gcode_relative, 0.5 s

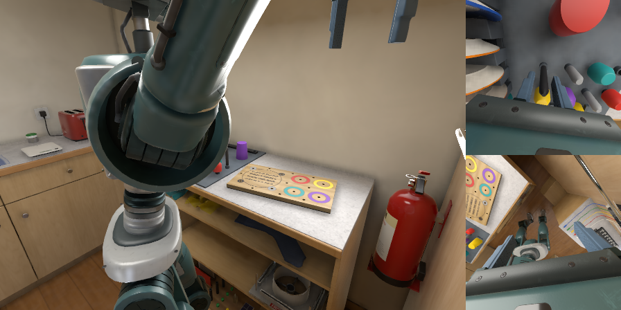R 360 -209 1374, 0 0 -100, 0 -100 0, 110. L 208 655 932, 1 0 -100, 42 -91 0, 32. Base. Camera 53 -533 1341, 26 89 -37, 96 -29 -2

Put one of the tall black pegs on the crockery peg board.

T2 G91 G1 X0.2 Y0.0 Z-3.6 A-0.1 B0.1 C0.0 S0.4
